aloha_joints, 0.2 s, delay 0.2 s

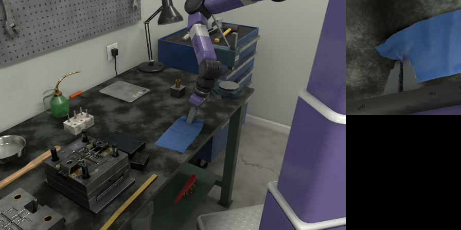R joints -38 74 -138 123 -149 72 -44, 325 335 16, 15 24 -96, -76 64 4, 4. Torso joints 607. Camera -808 672 734, 84 -19 -51, -22 -98 1
[-0.671, 1.291, -2.414, 2.145, -2.598, 1.264, -0.772, 0.03, 0.607]

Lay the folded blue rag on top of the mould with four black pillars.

[-0.667, 1.307, -2.403, 2.168, -2.584, 1.272, -0.772, 0.00, 0.607]
